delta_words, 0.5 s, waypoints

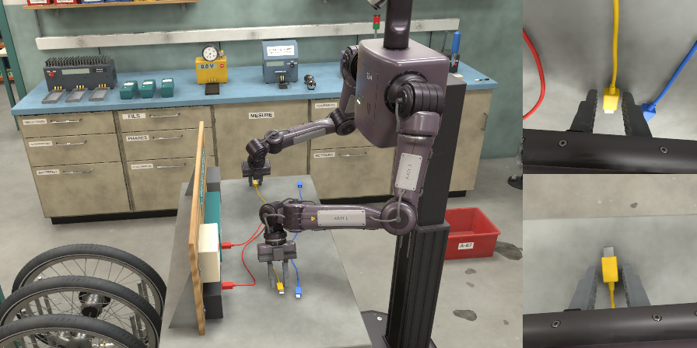R -54 956 1756, -6 90 42, 99 0 14, 29. L 24 956 1129, 6 91 -42, 99 0 13, 29. Base. Camera 974, -1 46 89, 100 3 0

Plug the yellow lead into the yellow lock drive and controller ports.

R right 1 down 1 close 29 L right 2 cw 1 close 29 B500500500
